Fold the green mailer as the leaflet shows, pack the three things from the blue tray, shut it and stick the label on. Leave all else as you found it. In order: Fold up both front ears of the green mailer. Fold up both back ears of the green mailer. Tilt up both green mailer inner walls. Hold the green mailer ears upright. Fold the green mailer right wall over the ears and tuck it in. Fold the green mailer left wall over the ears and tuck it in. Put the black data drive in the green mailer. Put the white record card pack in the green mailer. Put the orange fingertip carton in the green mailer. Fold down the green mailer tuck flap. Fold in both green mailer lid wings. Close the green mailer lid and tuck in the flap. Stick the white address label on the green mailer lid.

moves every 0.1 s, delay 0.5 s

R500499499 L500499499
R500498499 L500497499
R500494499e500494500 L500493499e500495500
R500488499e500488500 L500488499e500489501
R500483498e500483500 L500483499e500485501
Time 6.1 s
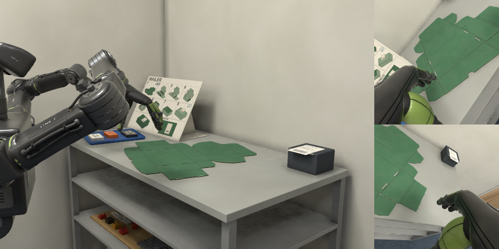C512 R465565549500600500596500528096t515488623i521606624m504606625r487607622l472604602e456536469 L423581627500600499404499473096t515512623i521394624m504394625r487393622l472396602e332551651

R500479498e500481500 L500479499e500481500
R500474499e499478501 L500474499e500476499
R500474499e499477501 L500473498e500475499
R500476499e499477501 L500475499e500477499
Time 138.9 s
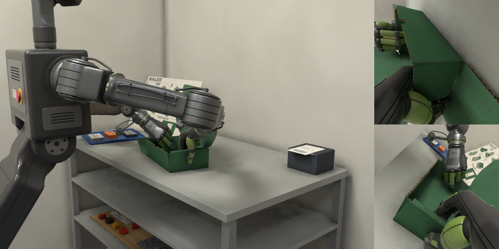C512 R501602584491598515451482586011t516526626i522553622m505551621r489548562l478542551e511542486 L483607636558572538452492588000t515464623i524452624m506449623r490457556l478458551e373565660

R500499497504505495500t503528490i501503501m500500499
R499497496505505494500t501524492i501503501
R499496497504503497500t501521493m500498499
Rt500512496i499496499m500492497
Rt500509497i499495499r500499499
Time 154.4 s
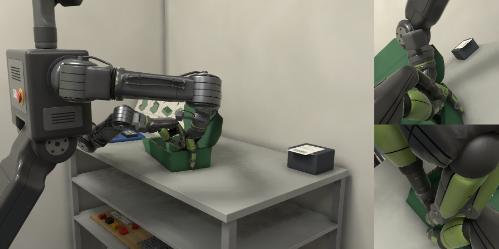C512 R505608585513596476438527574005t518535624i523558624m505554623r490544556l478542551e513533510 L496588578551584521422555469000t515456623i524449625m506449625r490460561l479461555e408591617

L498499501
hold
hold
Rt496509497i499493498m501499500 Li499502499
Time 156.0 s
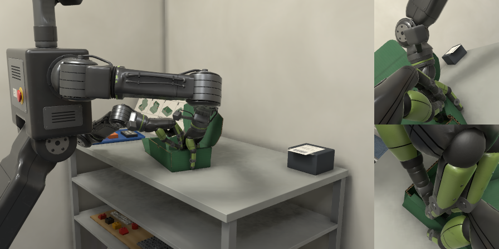C512 R505608585509596474448527581006t516534624i523556624m506554624r490544556l478542551e513532509 L494589580554584511418555484000t515457623i524449625m506449625r490458560l479460554e402589628

Lt502478488i496515493m499512493
L499503500t501487494i498510496m501507497r500499497l500499498
L499505500t499496498i498504499m499502499l500499498
L499509499t498505501i500502500m497498502r500499498
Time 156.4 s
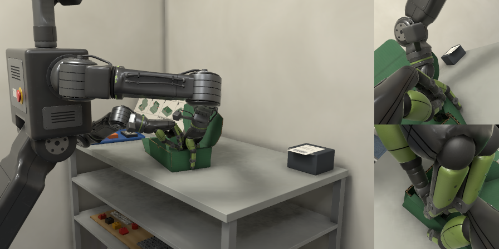C512 R505608585509596474448527581006t516534624i523556624m506554624r490544556l478542551e513532509 L493590580554584510418555485000t515454622i524448625m506449625r490458560l479460555e400589628

L499512500t499507501i499501500
L499512500t500497497i498507497m499504498r500501501l501501501
L500511501t501487492i496514494m498510494
Lm499510494
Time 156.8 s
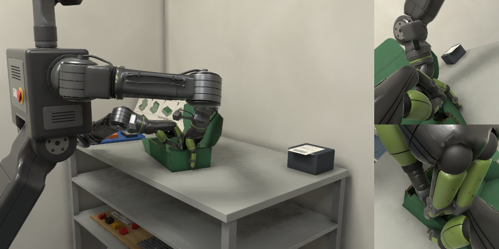C512 R505608585509596474448527581006t516534624i523556624m506554624r490544556l478542551e513532509 L494591580554583511418555485000t516451621i525448626m507450624r490457558l478459552e400589628

Lt501494498i496510496m502506497
Rt500510497
Lt502498501i495508497
Lt502497500i495509496m500502499
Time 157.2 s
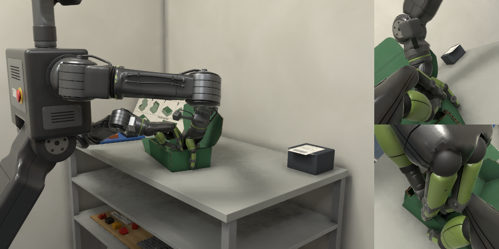C512 R505608585509596474448527581006t516534624i523556624m506554624r490544556l478542551e513532510 L494592580555583510418556485000t516448618i526447626m504449625r490458557l479459552e399590628

L498497502500500501500t501496499i495510495m500503498
L498488502t502495498i495512494m500504497e508497504
L496480503497501504500t503494497i495512494m501504497e512494506
L492479503493502509500t503493497i496511495m501504498r499499499e511491507
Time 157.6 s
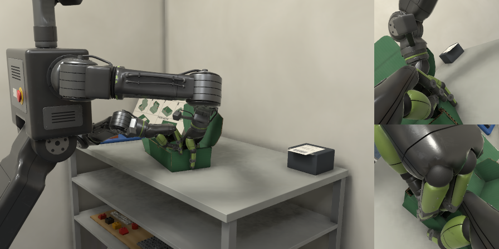C512 R505608585509596474448527581005t516535624i523556624m506554624r490544556l478542551e513532510 L494594580554584510418555485000t516440615i526451625m505456621r490458558l479459552e399590627

L492485501493503509500t504492496i496511495l500499499e508492506
L496493500m500504498e504496503
Lt504491495r500500499
Lt504489493i498514493m500503498
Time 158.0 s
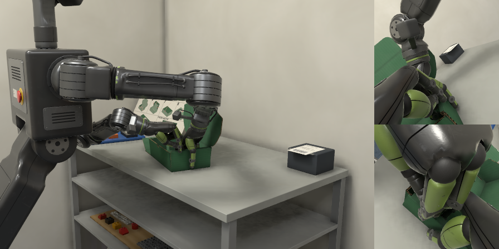C512 R505608586509596474448527581005t517535624i523556624m506555624r490544556l478542551e513532510 L494591580552585510417553485000t514440616i524452624m504457620r490458558l479459552e400590628

Lt503492496i499511495m499500500r500499498l500500499
Lt501500501i500505497m500496502r500499498l500499498
Lt500508505i500501498m500493503r500499498
L499499499t499517508i500494501m501490505r500499498l500499498
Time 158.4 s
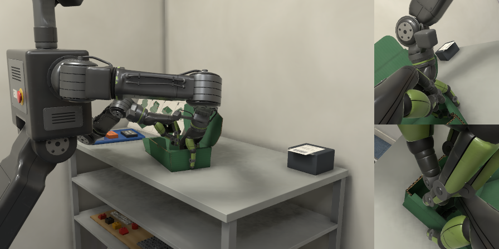C512 R505608585509596474448527581005t517535624i523556624m506555624r490544556l478542551e513532509 L491587581544590502412544484000t514440616i521452624m505460618r490457557l478458552e403587630

Li501495501r500500501l500501501
Rt500510497i499495498m500498498 L499499499t498516508m500491504r500501503l501502503
Lt497516507r500502504l501502504
Lt497516506i501498501r500501504l501501503
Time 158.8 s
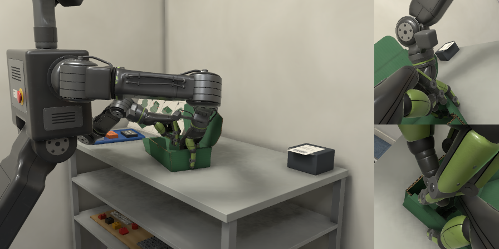C512 R505608585509596474448527581005t517535624i523556624m506555624r490544556l478542551e513532509 L491586581544590502412544484000t515439617i524455622m504458619r490457555l478458550e404587630

Lt497513505i502498501m499495502r500501502
Lt503513505i504490503m499493502r500500502l501500501
Lt526501498i507467505m499471510r500503513l501501504
Lt541485484i509438496m498434508r498491543l500501523
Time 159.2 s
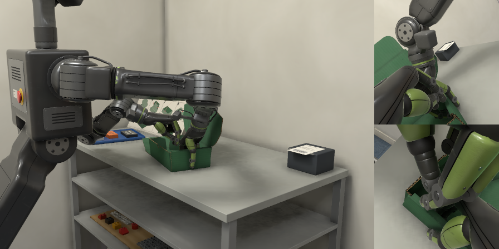C512 R505608585509596474448527581005t517535624i523556624m506555623r490544556l478542551e513532509 L491586580544590502412544484000t516440619i525451623m505455621r490457557l478459551e404587630

Lt540469468i503422476m500411488r494446558l492477547
Lt514459460i498441470m500423472r493402529l482433538
Rt500512496i500497499m499498500 Lt497467467i498469476r494407493l478420508
Lt497482480i497488489m501455477r499456484l484447488
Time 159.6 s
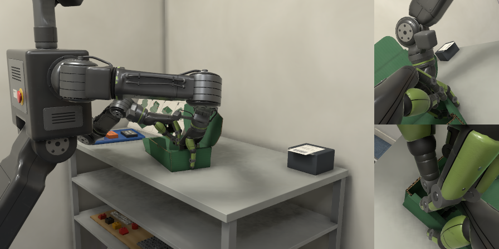C512 R505608585509596474448527581006t517535624i523557624m507555623r490544556l478542551e513532509 L491586580544590502412544484000t517444621i527446625m504451622r490458560l479459554e404587630

R485506498499498496500 Lt498494494i493501501m501464478r498468485l495482488
Ri499497500 Lt501510507i490527519m502501498r499492497l499499498
Lt494525514i487558525m503544491r501532498l506529513
Lt482539512i491577514m504568458r504563469l516567501
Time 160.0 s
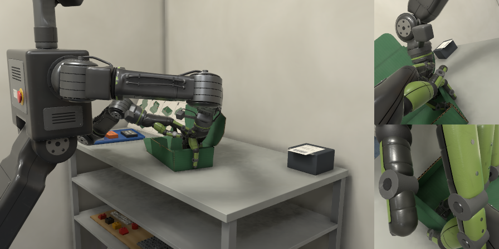C512 R508607585507596474448526582006t516535624i523556624m507555623r490544556l478542551e513533509 L489588579542591501411542484015t559409587i535367607m501393631r485401621l466418605e403588630

Lt469546499i496555503m503555449r504555451l519572472
Lt475535494i499527497m502524463r503530451l511545458
Lt485518495m501504487l505513471
Lt492507498i500504499m501501494r501500492l503501492
